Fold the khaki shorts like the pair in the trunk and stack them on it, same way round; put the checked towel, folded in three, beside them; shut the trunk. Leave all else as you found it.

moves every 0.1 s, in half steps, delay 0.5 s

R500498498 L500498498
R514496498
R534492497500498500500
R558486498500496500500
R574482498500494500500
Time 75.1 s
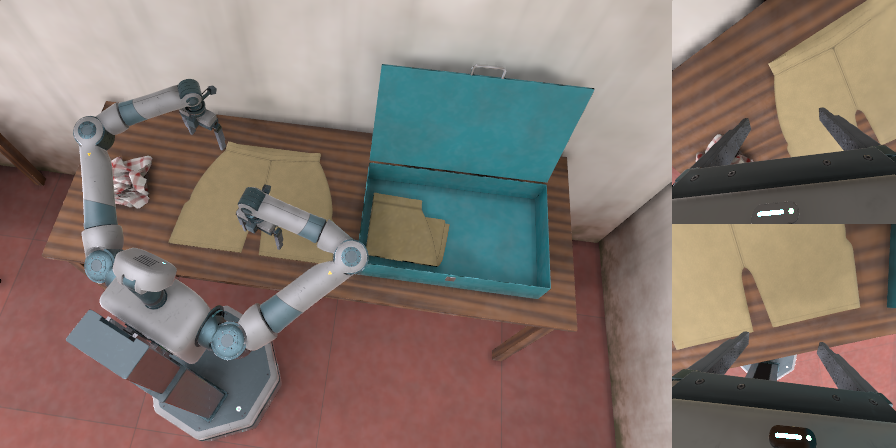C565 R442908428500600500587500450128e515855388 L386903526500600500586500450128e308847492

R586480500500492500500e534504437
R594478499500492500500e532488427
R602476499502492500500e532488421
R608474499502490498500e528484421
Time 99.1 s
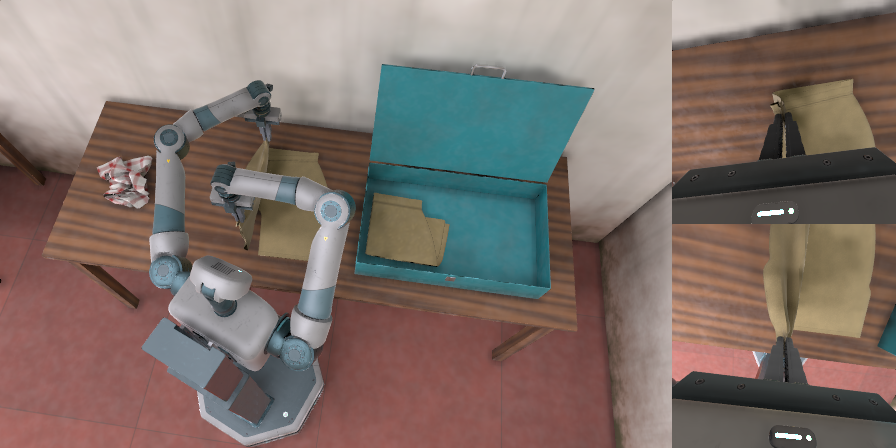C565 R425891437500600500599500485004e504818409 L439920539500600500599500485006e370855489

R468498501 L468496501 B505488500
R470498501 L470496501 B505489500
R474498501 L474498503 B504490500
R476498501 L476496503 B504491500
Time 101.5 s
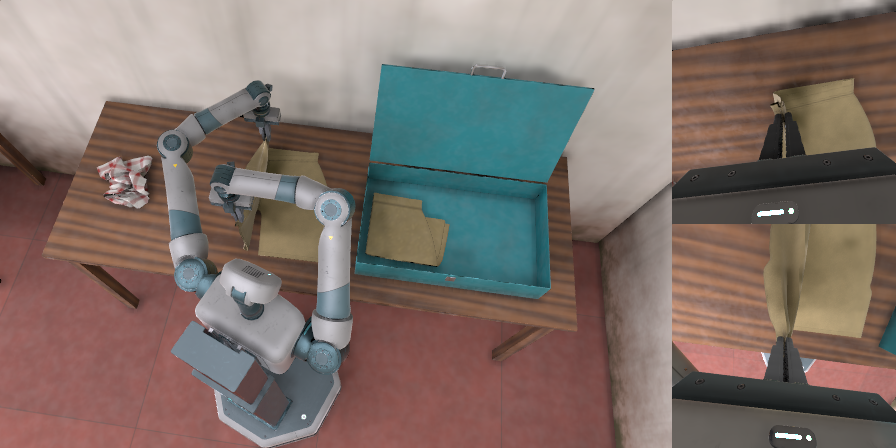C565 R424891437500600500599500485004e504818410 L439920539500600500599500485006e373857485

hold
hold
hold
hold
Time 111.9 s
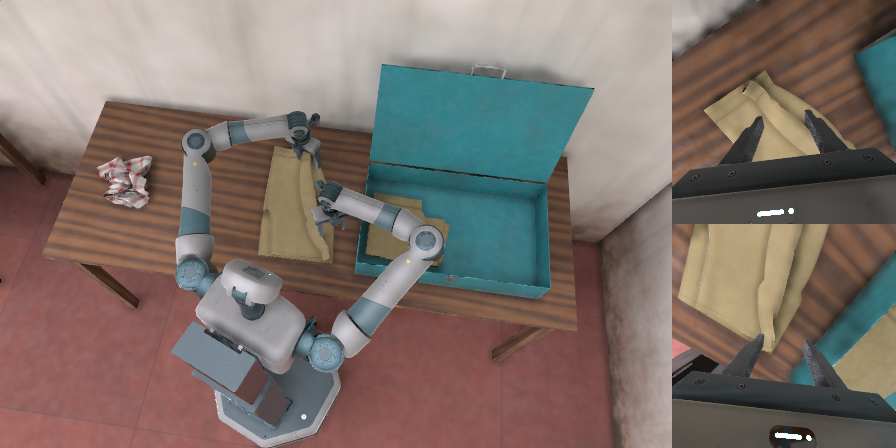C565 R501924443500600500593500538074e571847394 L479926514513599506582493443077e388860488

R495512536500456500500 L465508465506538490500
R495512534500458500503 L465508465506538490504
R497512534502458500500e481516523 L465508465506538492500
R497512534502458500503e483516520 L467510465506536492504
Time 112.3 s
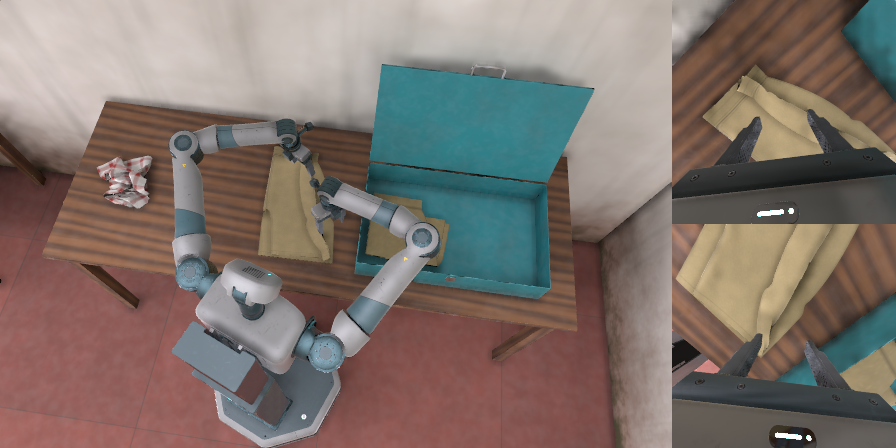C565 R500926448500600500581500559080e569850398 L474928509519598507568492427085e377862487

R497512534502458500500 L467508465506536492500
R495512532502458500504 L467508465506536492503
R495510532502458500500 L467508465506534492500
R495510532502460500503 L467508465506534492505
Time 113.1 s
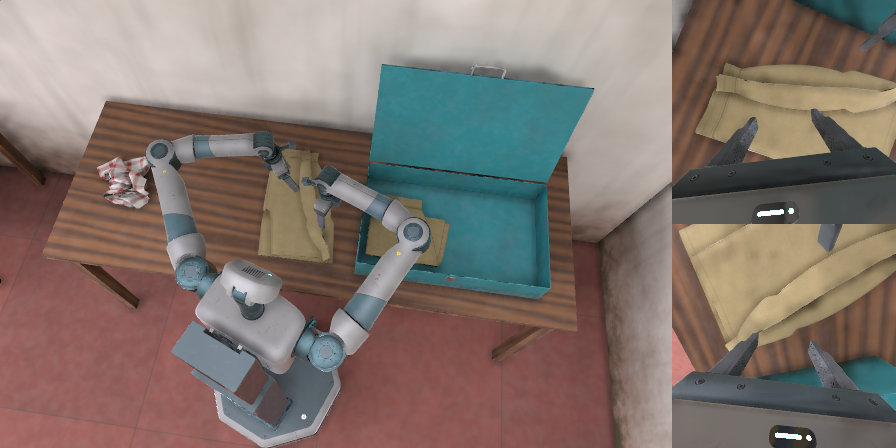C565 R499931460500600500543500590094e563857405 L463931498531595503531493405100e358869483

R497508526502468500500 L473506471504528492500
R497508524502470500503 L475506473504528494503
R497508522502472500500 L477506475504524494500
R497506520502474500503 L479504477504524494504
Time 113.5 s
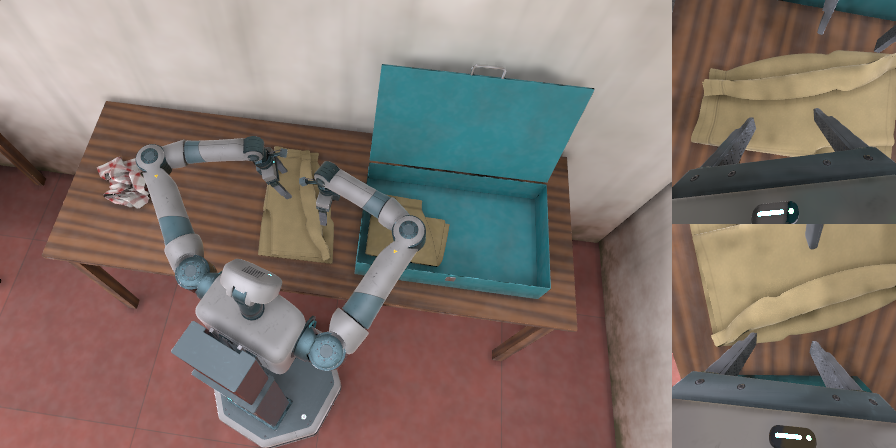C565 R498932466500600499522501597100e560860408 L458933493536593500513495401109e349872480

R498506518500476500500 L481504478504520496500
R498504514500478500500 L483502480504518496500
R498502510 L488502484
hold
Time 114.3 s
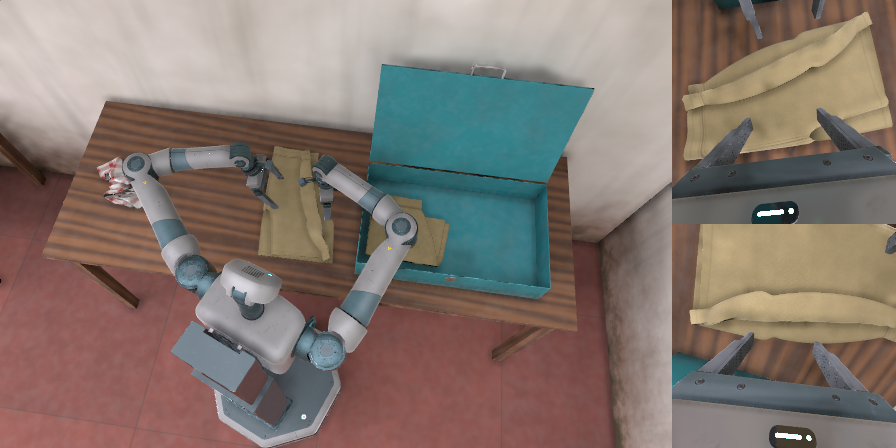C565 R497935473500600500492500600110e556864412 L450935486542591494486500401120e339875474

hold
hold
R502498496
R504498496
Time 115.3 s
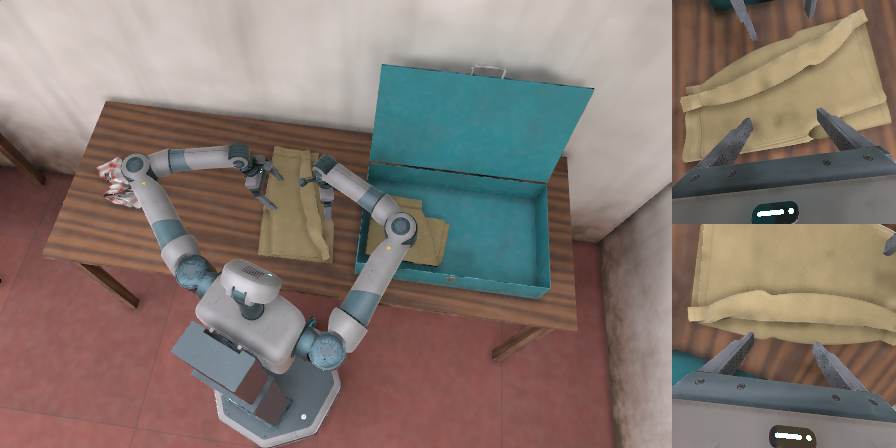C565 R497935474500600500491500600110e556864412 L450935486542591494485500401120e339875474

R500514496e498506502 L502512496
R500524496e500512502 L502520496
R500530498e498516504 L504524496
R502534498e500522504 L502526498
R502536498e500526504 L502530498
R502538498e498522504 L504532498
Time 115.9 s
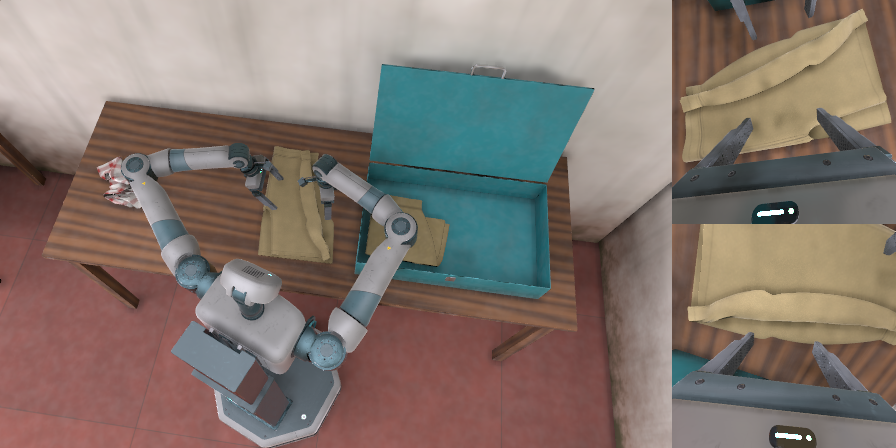C565 R497936474500600500491500600110e556865412 L450936486542591494485500401120e339876474

R500538498e498524504 L504532496
R500538498 L504530496
R500534498 L502528496
R500530498 L504524498
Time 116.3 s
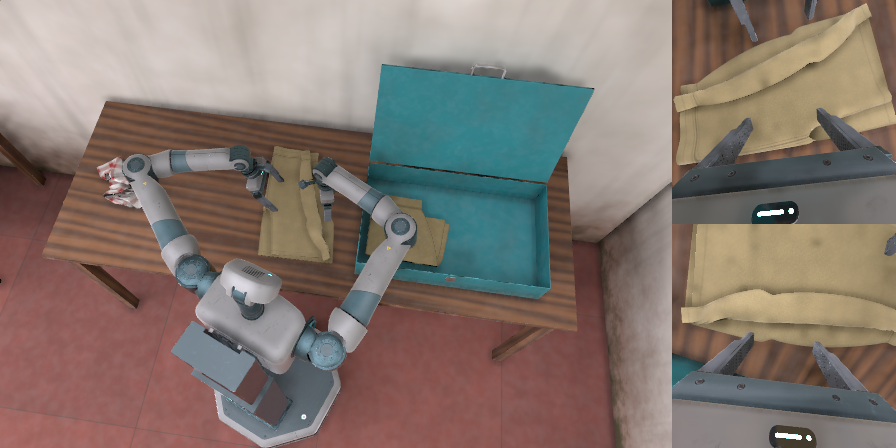C565 R497941474500600500491500600110e556867412 L450940486541591494485500401120e339877474

R500526498 L502520498
L502512498
hold
R502504496
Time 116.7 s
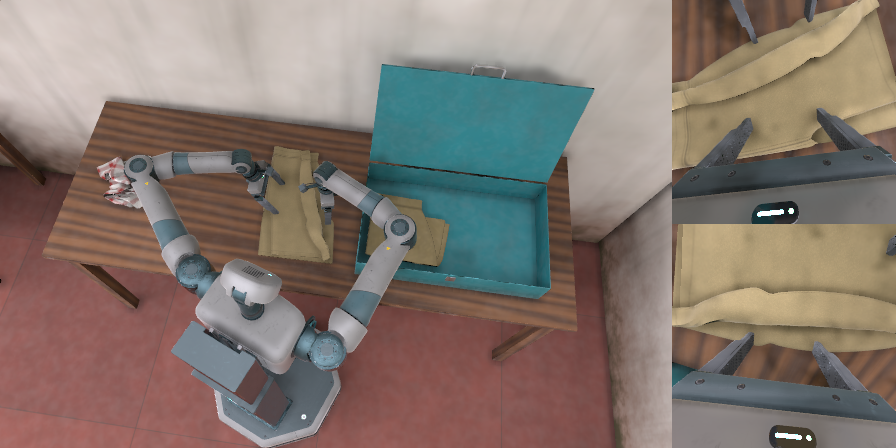C565 R497948474500600500491500600110e556871413 L451946485542591494485500401120e340879475

hold
hold
hold
hold
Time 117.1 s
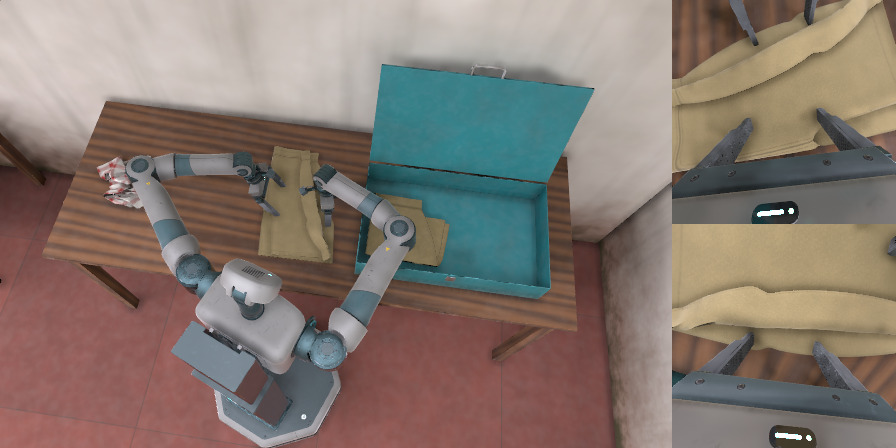C565 R497951474500600500491500600110e556873413 L451949485542591494485500401120e340880475

L500500498
L500502498
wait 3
L500502498
L498502498
L494502498
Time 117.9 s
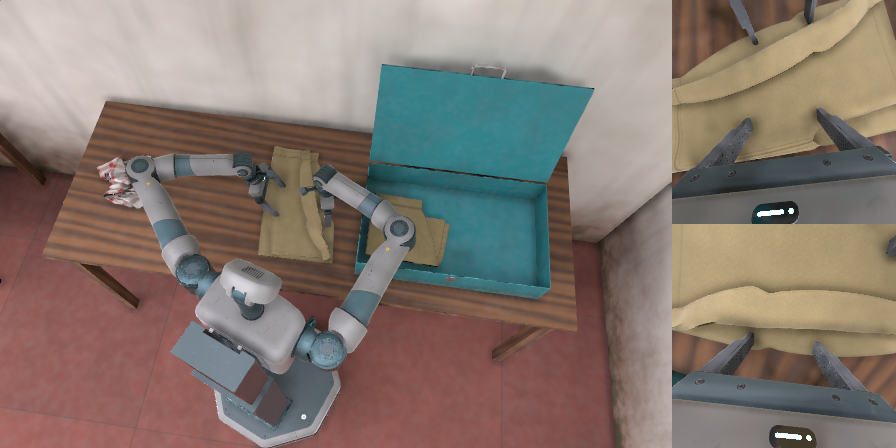C565 R497951474500600500491500600110e556873413 L451949485542591494485500401120e340881475

L492500498
L490500500
L486502500
L486502500
L482502500
L482502500
L478502501
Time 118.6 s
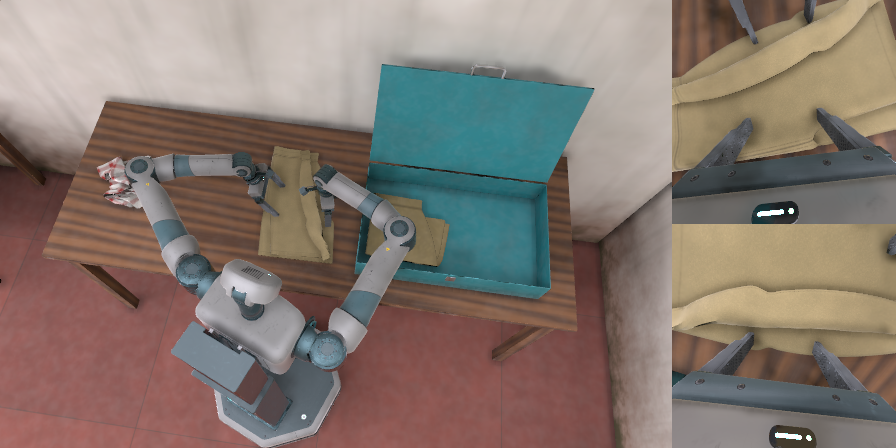C565 R497951474500600500491500600110e556873413 L450949486542591494485500401120e339881474

L478502503
L476502503
L476500503
L482500500
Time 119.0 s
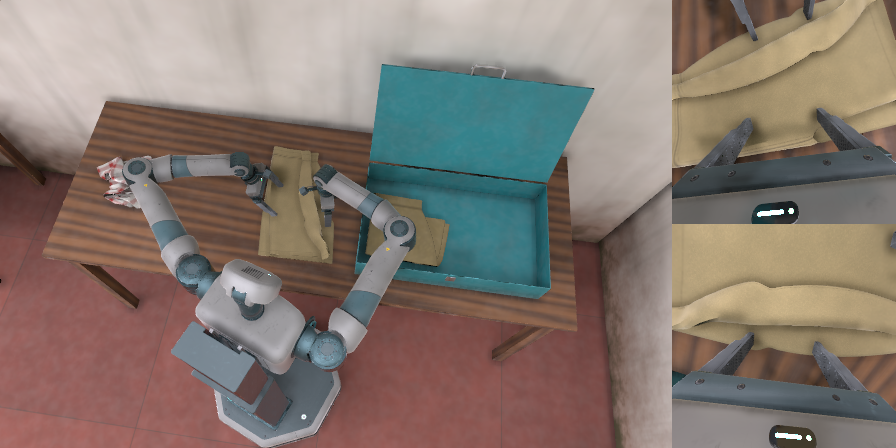C565 R497951474500600500491500600110e556873413 L448949486542590494485500401120e337881473

hold
hold
hold
R500486498 L498502498
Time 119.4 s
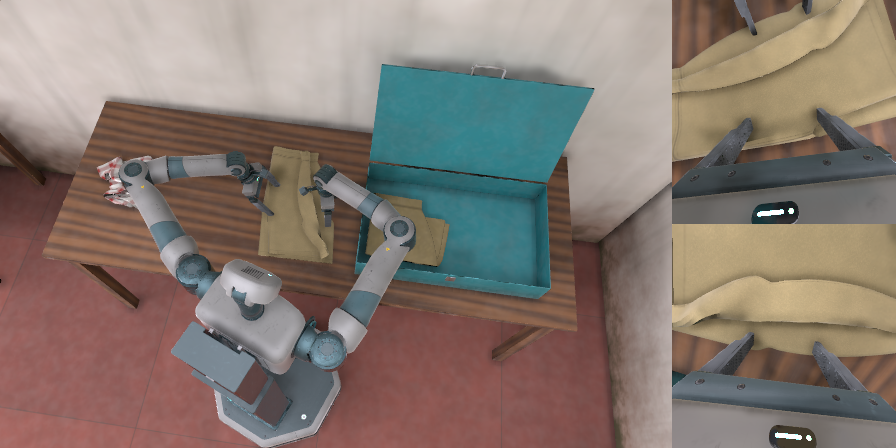C565 R497951474500600500491500600110e556873413 L445949486542590494485500401120e334881471

R498468498 L498504498
R494454498
R490450498 L498504498
R486460498
R482470500
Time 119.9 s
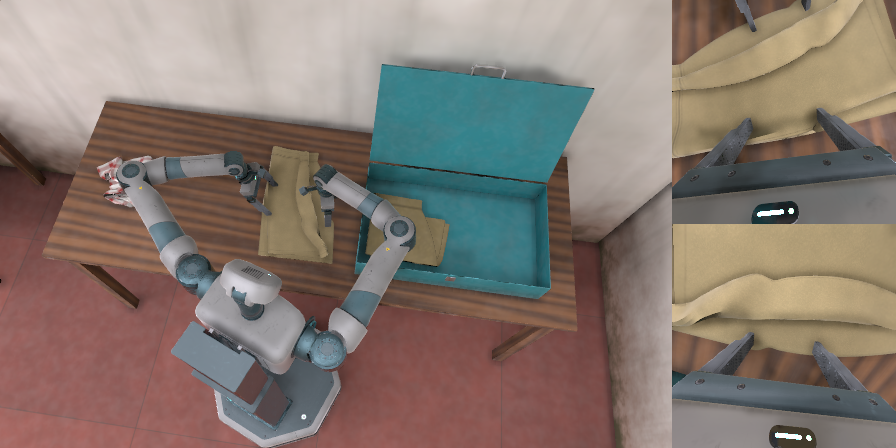C565 R497951474500600500491500600110e556873413 L443949487542591494485500401120e333881470

R472482503
R460492505
R442496508e455494525
R426498510
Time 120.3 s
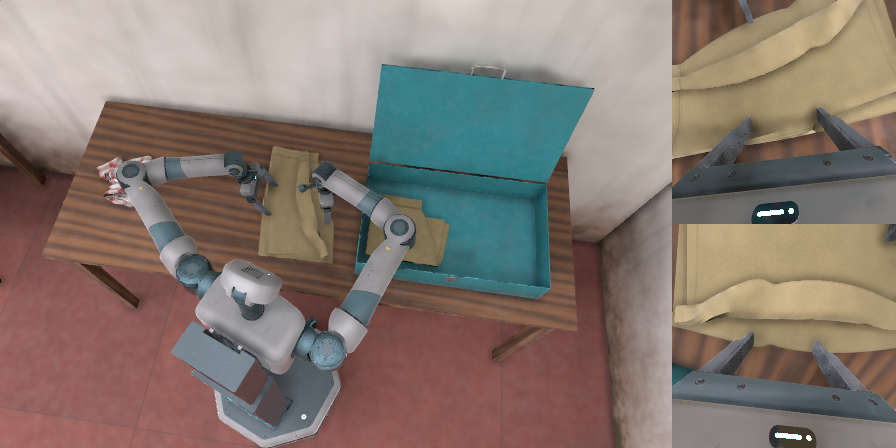C565 R495944474500600500491500600110e555869413 L443949487542590494485500401120e333881470

R412498512
R404498515
R404498515
R410498512
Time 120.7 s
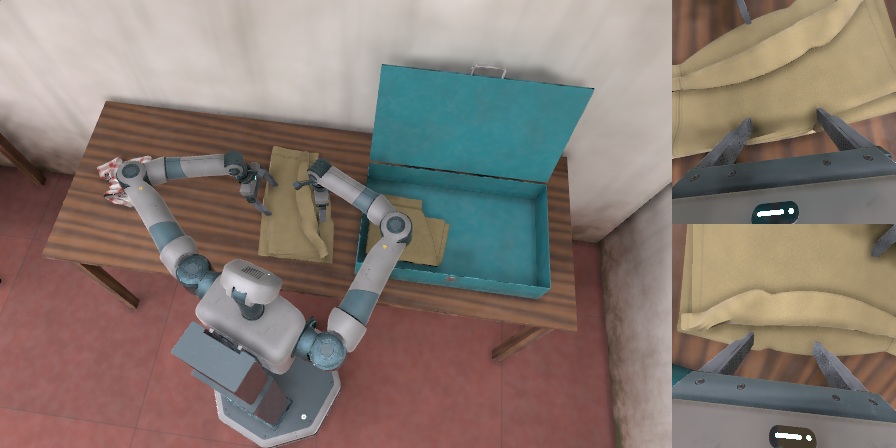C565 R490942475500600500491500600110e551868416 L443949487542590494485500401120e333881470

R424500510
R440500508502498500500
R460502505
R474504501e474500509
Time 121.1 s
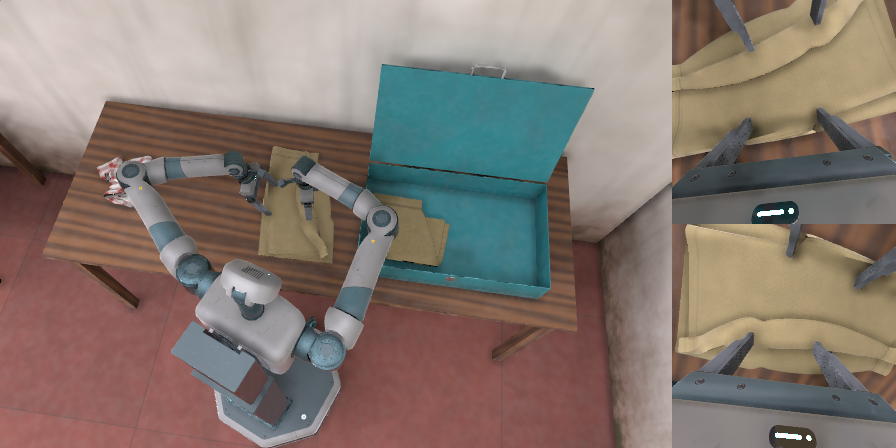C565 R475942477500600500491500600110e539868421 L443949487542590494485500401120e333881470

R484510500
R488516500
R490524500
R492528500
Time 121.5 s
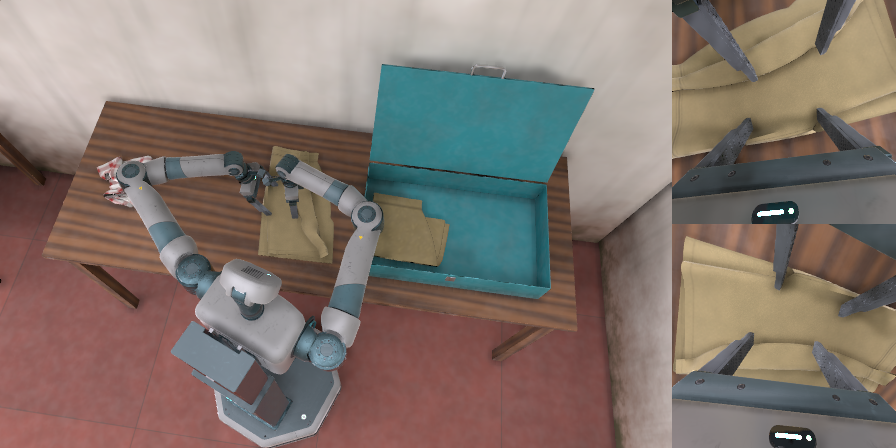C565 R464942479500600500490500600110e529869425 L443949487542590494485500401120e333881470

R494532498
R496532498
hold
R498512498
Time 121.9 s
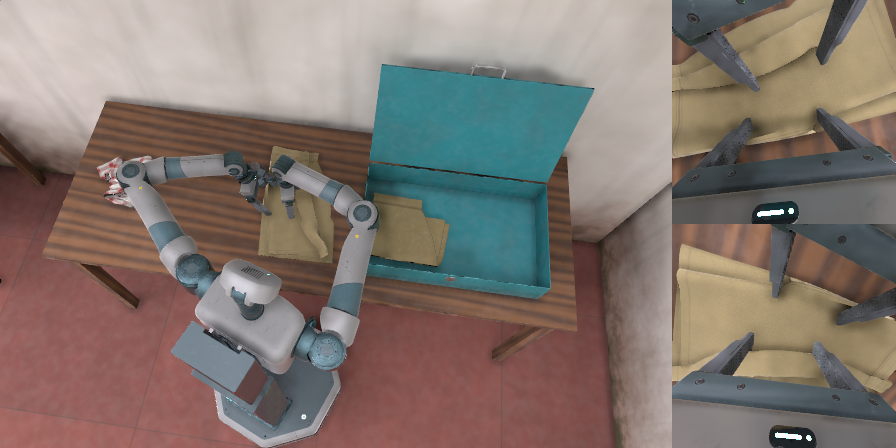C565 R461945479500600500490500600110e527869426 L443949487542590494485500401120e333881470

hold
hold
hold
R520500495
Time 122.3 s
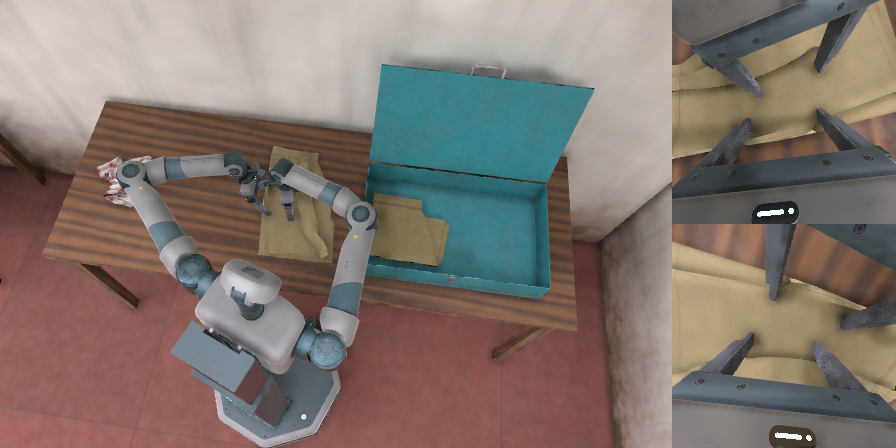C565 R460950479500600500490500600110e526873426 L443949487542590494485500401120e333881470

R540500491
R558500488
R564498488e553496481
R562500488e548498483
R560498488e547496481
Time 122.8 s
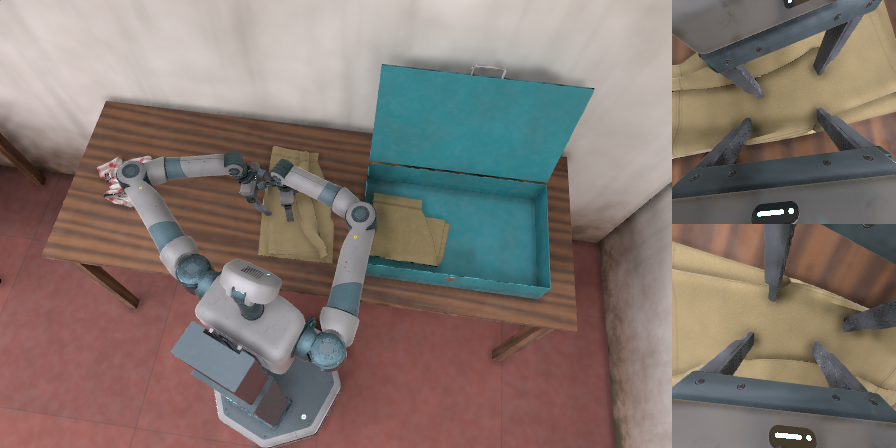C565 R460950479500600500490500600110e527873426 L443949487542590494485500401120e333881470

R558500488e545500481
R556500488e540498483
R554500489
R552500489
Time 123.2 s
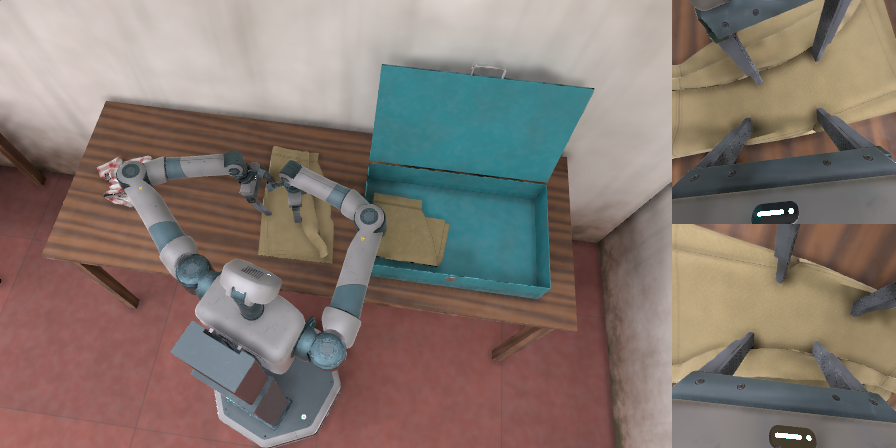C565 R470950478500600501490499600110e535873423 L443949487542590494485500401120e333881470

R552500491
R550500491
R548500491
R546500491
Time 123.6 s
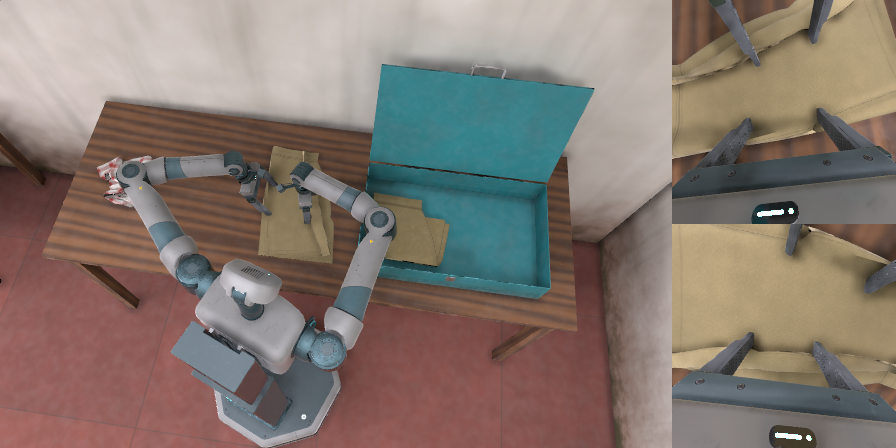C565 R479950476500600500490500600110e543872420 L443949487542590494485500401120e333881470

R544500491
R544500491
R542500491
R540500491
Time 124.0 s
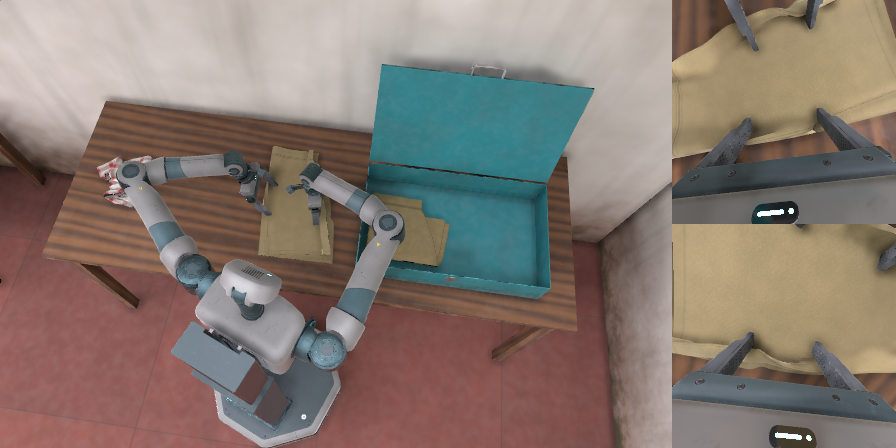C565 R487950475500600500490500600110e549872417 L443949487542590494485500401120e333881470

R538500493
R536500493
R536500493
R532498493e518498488
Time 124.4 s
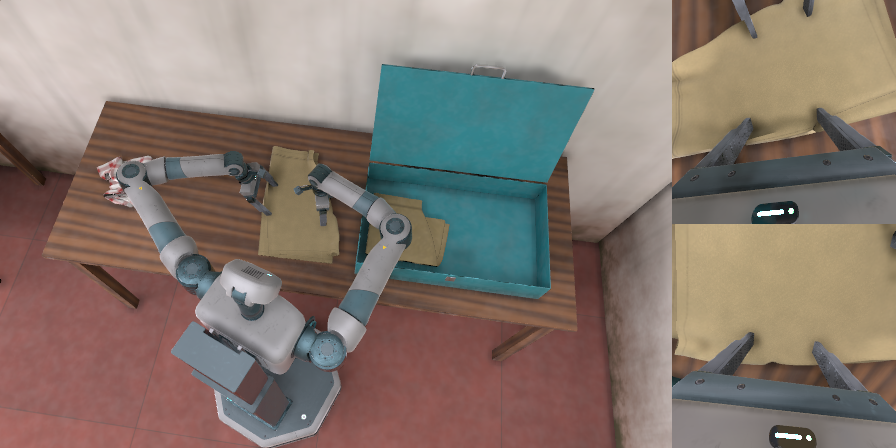C565 R494950474500600500490500600110e554872414 L443949487542590494485500401120e333881470

R532498493e518498488
R530498493e514494490
R528500493500500500500 Le504498504
R526498493
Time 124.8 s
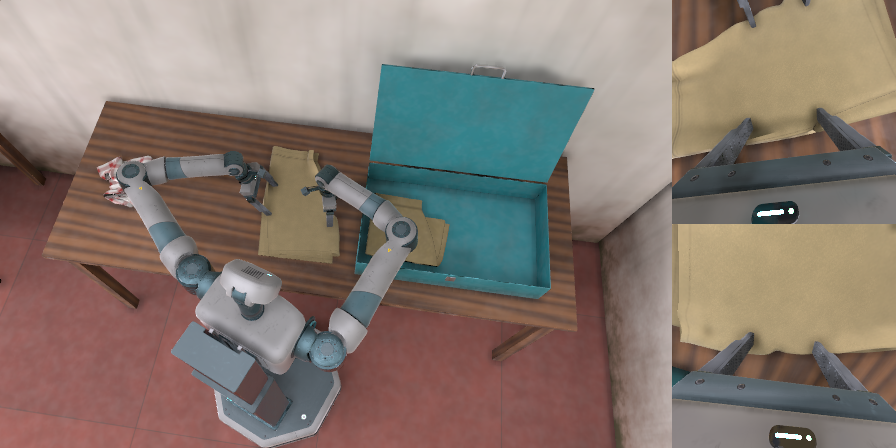C565 R500950473500600500490500600110e558873412 L443949487542590494485500401120e333881470

R524498493
R522498493
R520494495
R520486495
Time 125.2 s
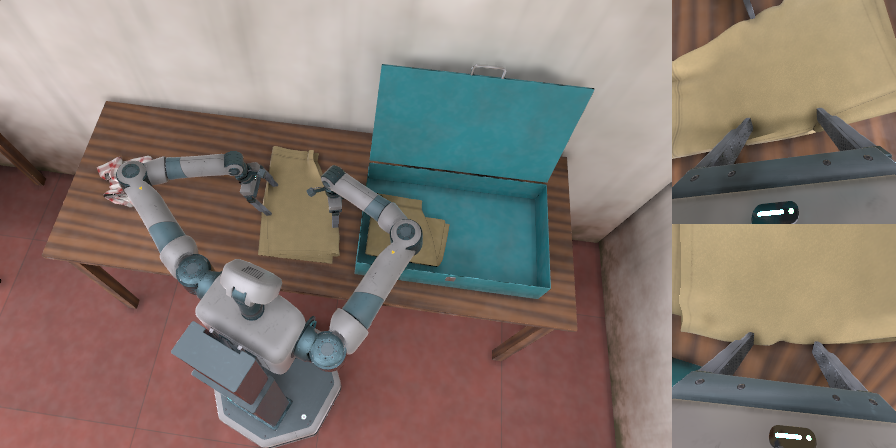C565 R505951472500600500490500600110e562872409 L443949487542590494485500401120e333881470

R518476496
R516468496
R514462496
R512460496
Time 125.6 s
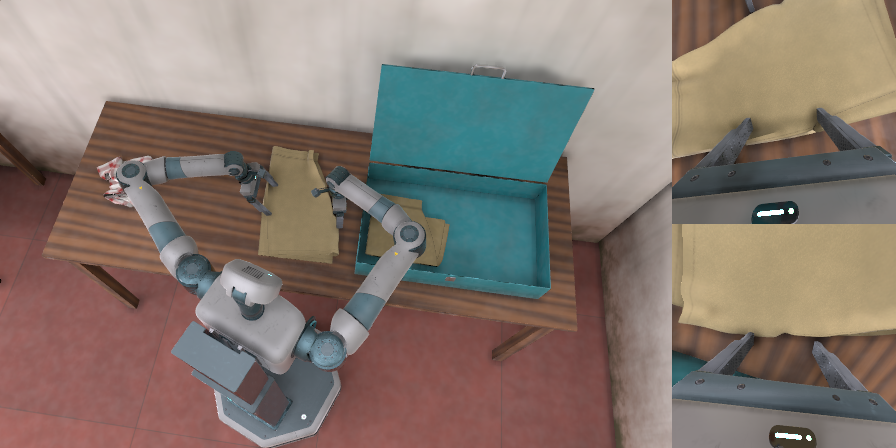C565 R509950472500600500490500600110e564872407 L443949487542590494485500401120e333881470

R508470498
R506482498
hold
hold
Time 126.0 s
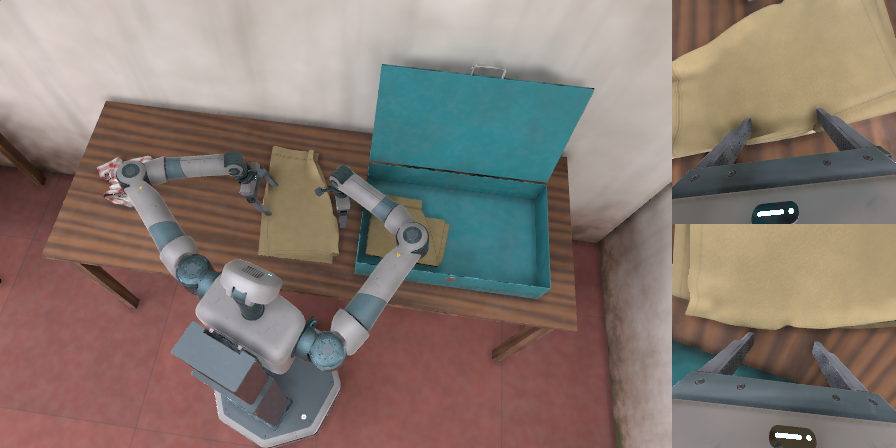C565 R511946471500600500490500600110e566869406 L443949487542590494485500401120e333881470

hold
R480500501500504500494
R462500503500510500487
R446500503500512500500
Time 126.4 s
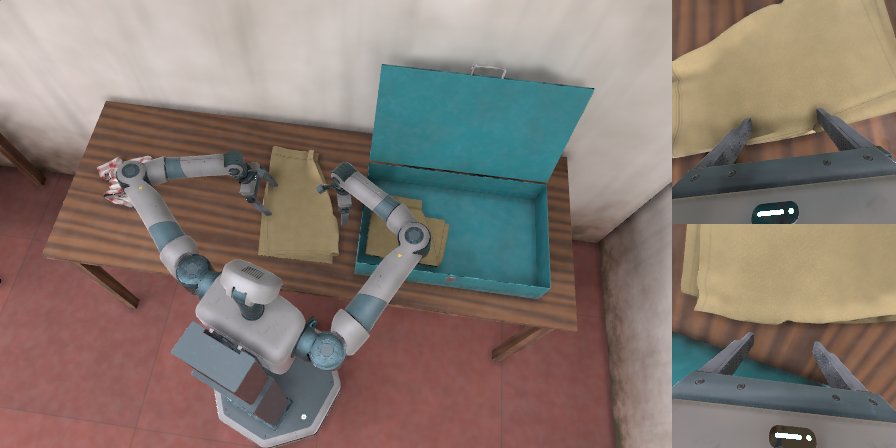C565 R512942471500600500490500600110e566867405 L443949487542590494485500401120e333881470

R446500505500514500493
R448500505500514500500
R452502505500514500494
R456502503500514500500
R460504503500514500493e470496519
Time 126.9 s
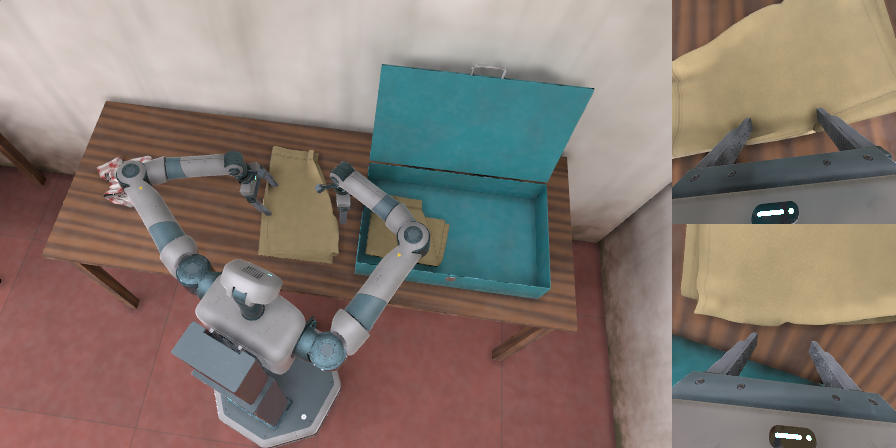C565 R509943472500600500493500600097e563868407 L443949487542591494485500401120e333881470

R466504503502514500500
R470504503502514500493
R476504501500514500500
R480504501500514502500
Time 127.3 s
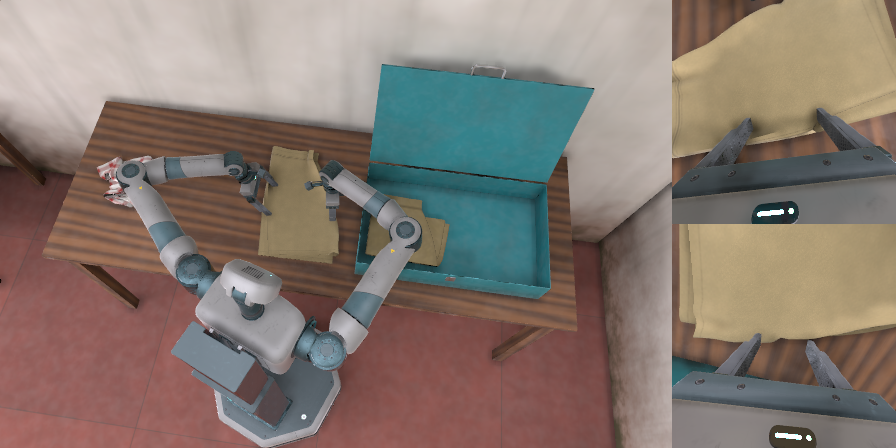C565 R501943473500600500501500600084e558868411 L443949487542590494485500401120e333881470

R484508500
R486512500 L500504498500500500495
R490518500 L500494500
R492524500 L500484500500500502497
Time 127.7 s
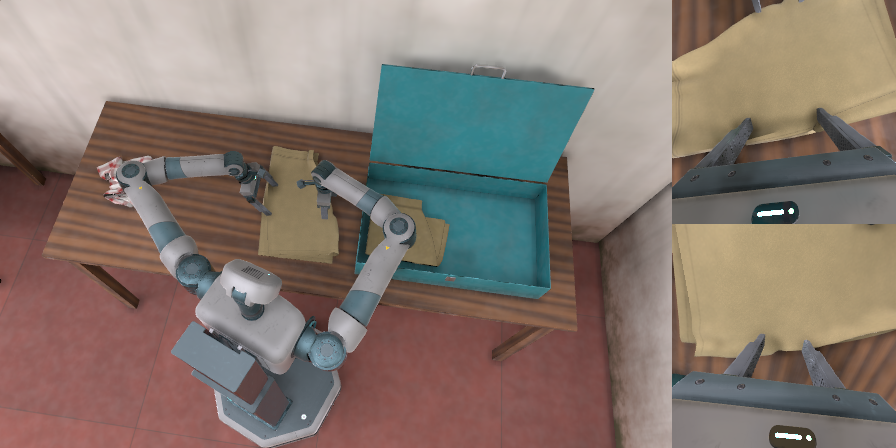C565 R495944473501600500510500600070e554867414 L443949487542590494485500401120e333881470

R494528498 L502466504
R496528498 L506452506500500502497
R498518496 L506450508500500500500
L508458510500500500494
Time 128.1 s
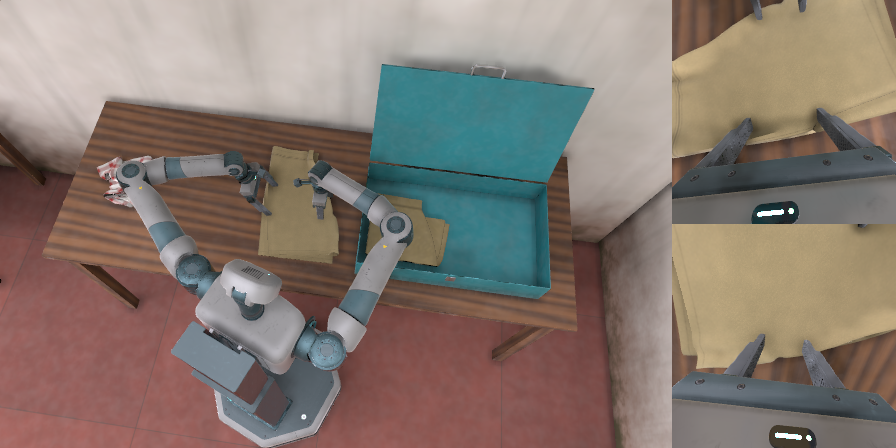C565 R492945474500600500515500599070e553868415 L443949487542590494485500401115e332881470

L509474520500500504500
R500502498 L513488534502500508494e539482523
L518496556502500512500e549486531
R500502498500500500500 L524498573502500512493e563486536
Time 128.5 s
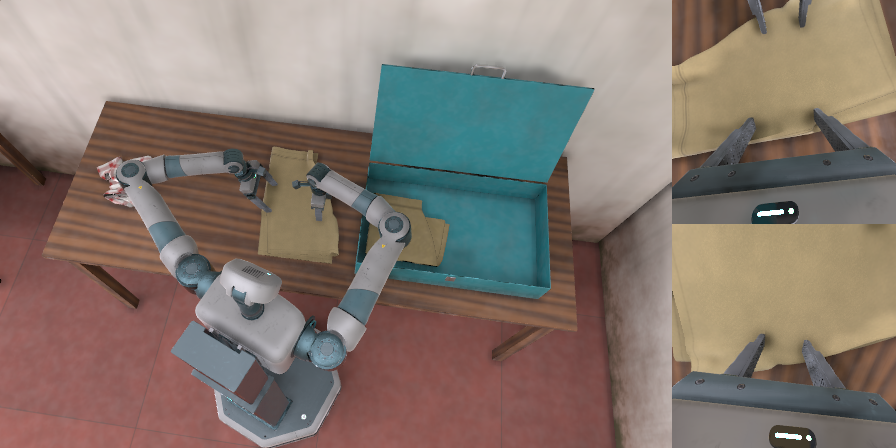C565 R491950474500600500515500599070e552871415 L444944488542591494485500401109e333879471

L528500591502500514500e577490542
L535502603502500514493e587488544
L539500609504500514500
L541500609504498514494
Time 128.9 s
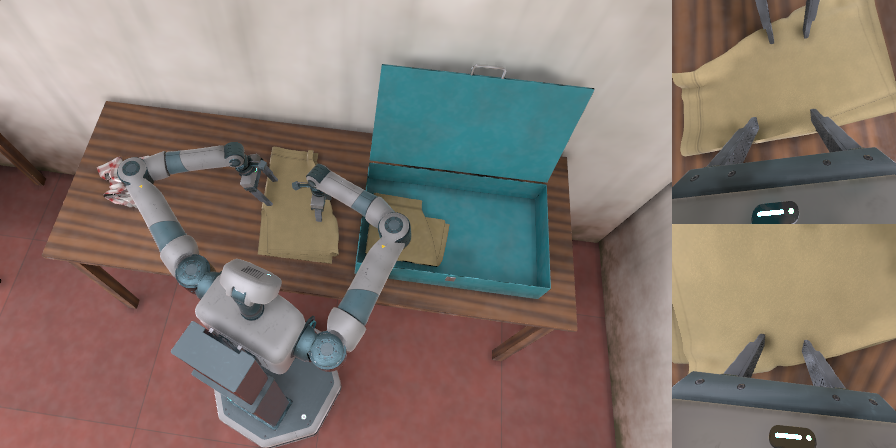C565 R491951474500600500515500599070e552872415 L445941492539592494485500401097e338877474

L541500603504498512500
L538500591504498512493
L536500573504500512500
L534502555504500514500
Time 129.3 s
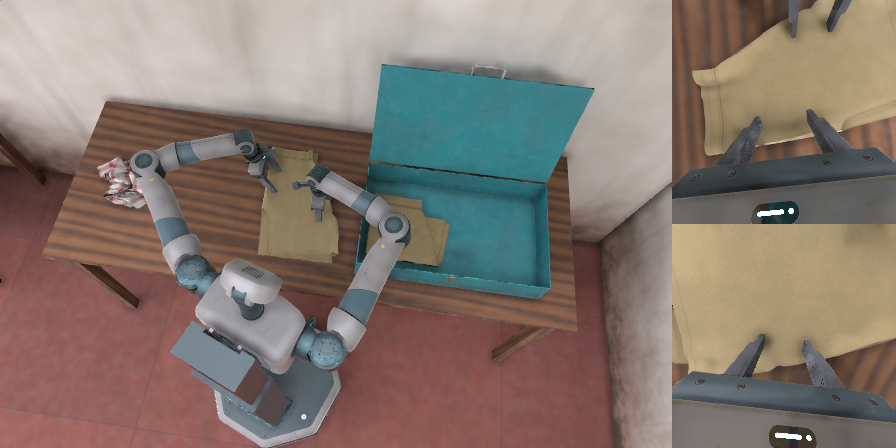C565 R491951474500600500515500599070e552871415 L450941507532594494485499401083e351875481

L531512533504500510500
L530524517
L528532507e536508507
L532534501e536510507
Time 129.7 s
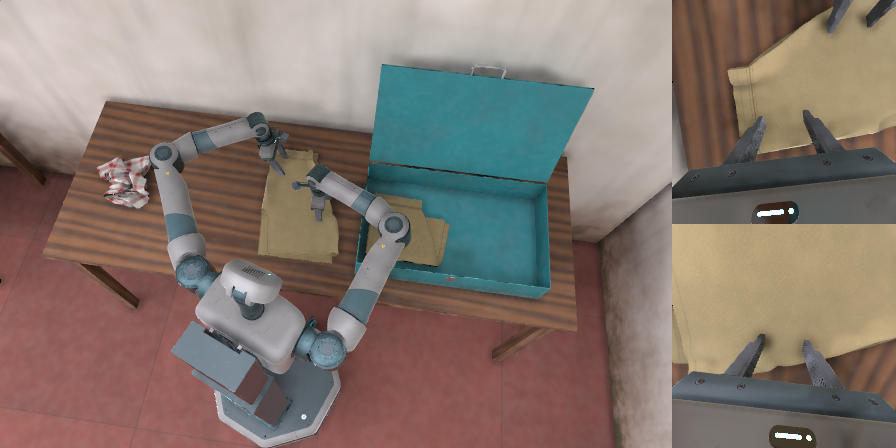C565 R491951474500600500515500599070e552871415 L456941524526597495485499401070e366874486

L536522497e538508507
L540512493
L546502491
L550498489
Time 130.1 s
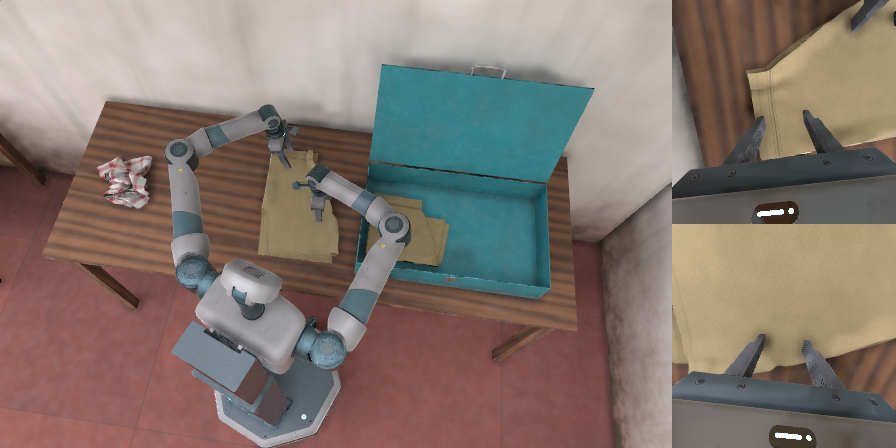C565 R491951474500600500515500599070e552871415 L461944530521598496485499401070e375875488

L556498488
L558500488
L560500488
L560500488
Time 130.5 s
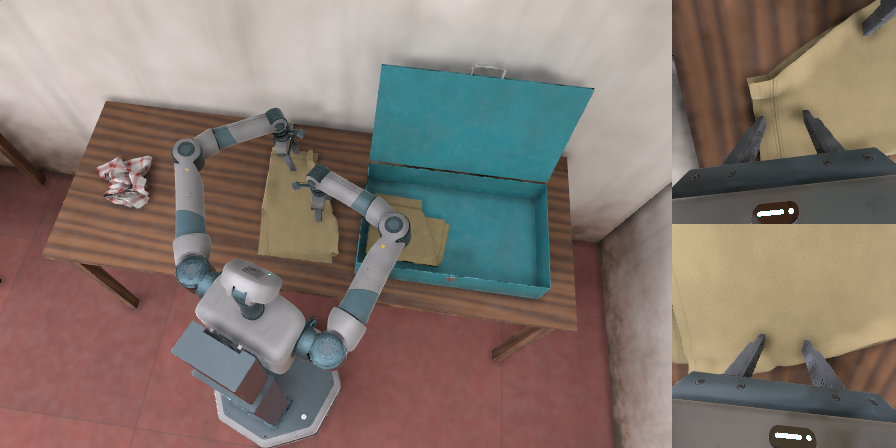C565 R491951474500600500515500599070e552871415 L467948530521598497485500401070e380876489

L558498488
L556498488
L554498489e554496499
L550498489e552498499
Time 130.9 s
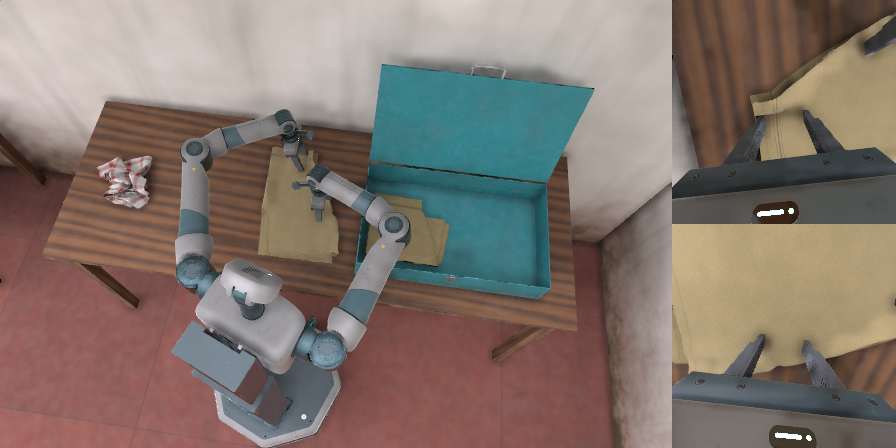C565 R491951474500600500515500599070e552871415 L476948529521598497485500401070e388876490

L544496491
L536498491
L528498493
L518496496
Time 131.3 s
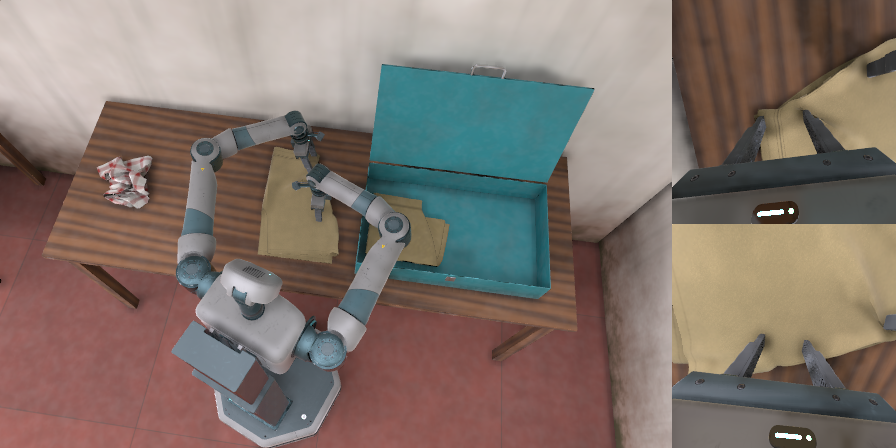C565 R491951474500600500515500599070e552871415 L485948527521598497485500401070e396877490

L510490496
L504482494
L500468492
L496454488
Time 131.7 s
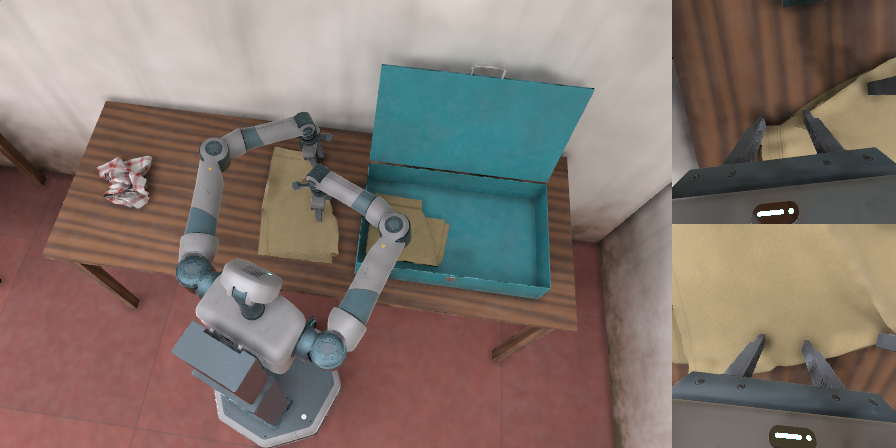C565 R491951474500600500515500599070e552871416 L492948526521598497485500401070e402876490

L494444486
L492442486
L494456490
hold
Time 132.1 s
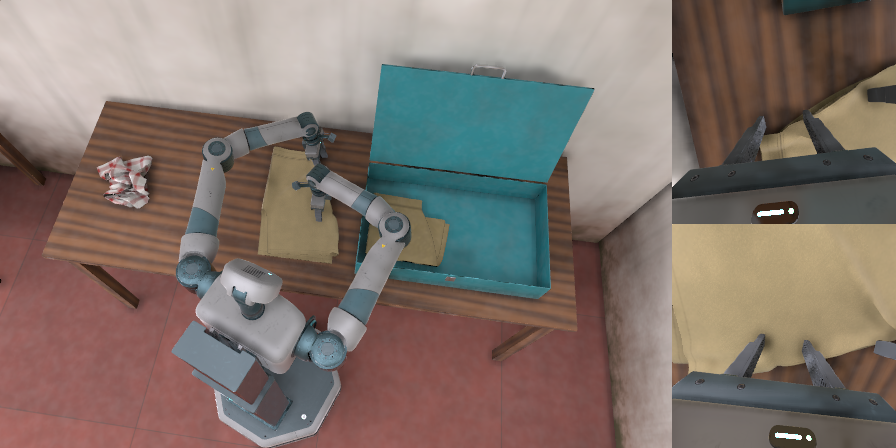C565 R491951474500600500515500599070e552871416 L494947526521598497485500401070e403875490

L498490496
hold
hold
hold
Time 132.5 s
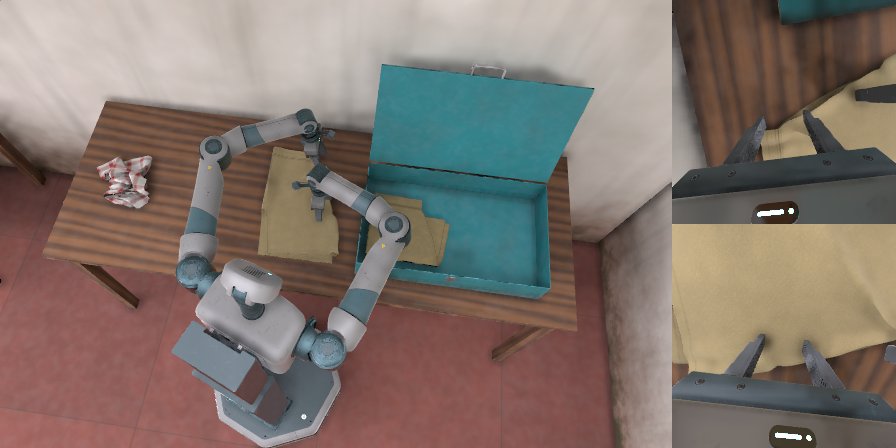C565 R491951474500600500515500599070e552871416 L493938524521598497485500401070e401871490

L484506506502500506491e510496500
L468514517502500512483e508494498
L457520525502500516500e514498500
L455520527502500518490
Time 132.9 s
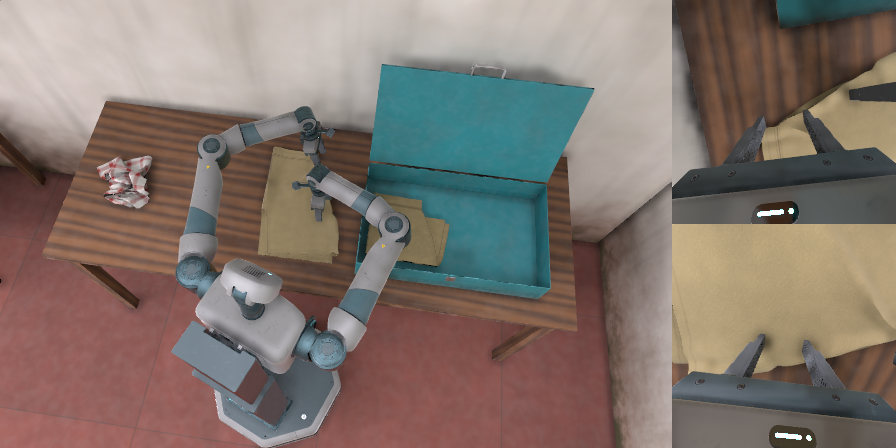C565 R491951474500600500515500599070e552871416 L492937524521598497485500401070e401871490

L459522525502500518500
L465522521504500518492
L470522517505500520500
L478522513504500518500
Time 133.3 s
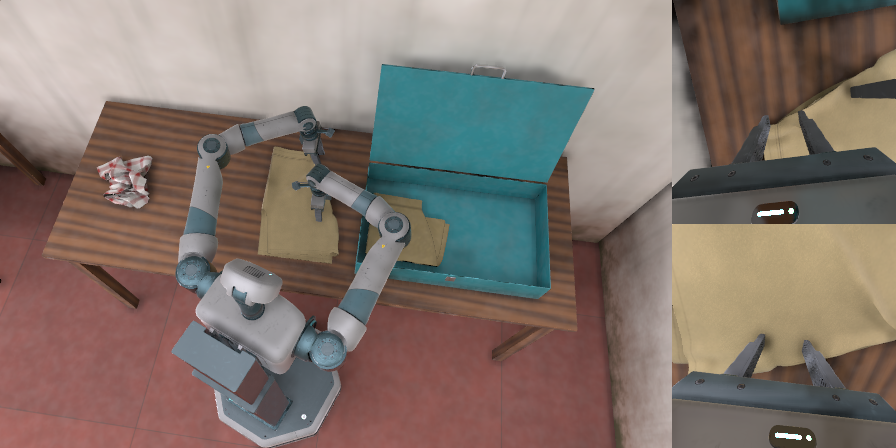C565 R491951474500600500515500599070e552871416 L490938525517598497485500401053e401869490

L484522508502500514500
L490522504
L494524502
L496522500
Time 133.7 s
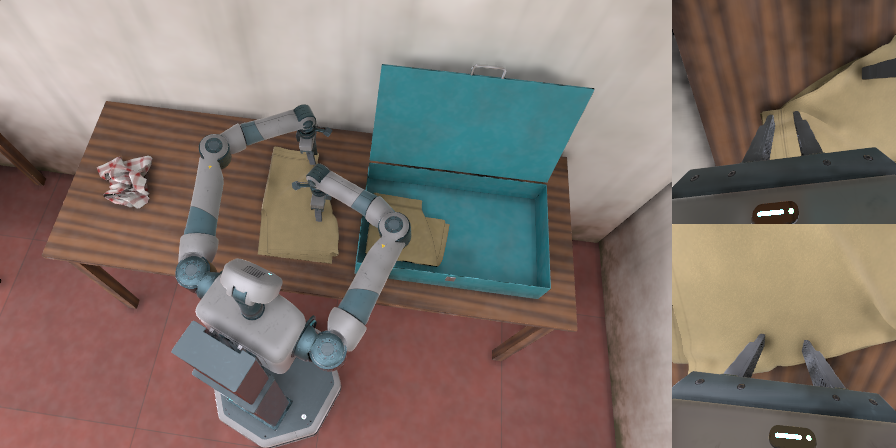C565 R491951474500600500515500599070e552871416 L483942530507600499485500401035e403870490

L498524500
L500522498
L500516498
hold
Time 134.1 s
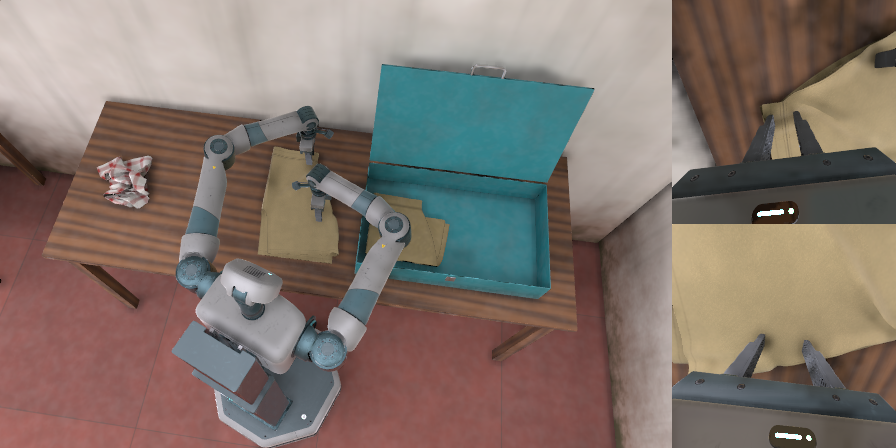C565 R491951474500600500515500599070e552871416 L480946531500600500485500401035e406872490

hold
R500502494
R500502490
R498502486
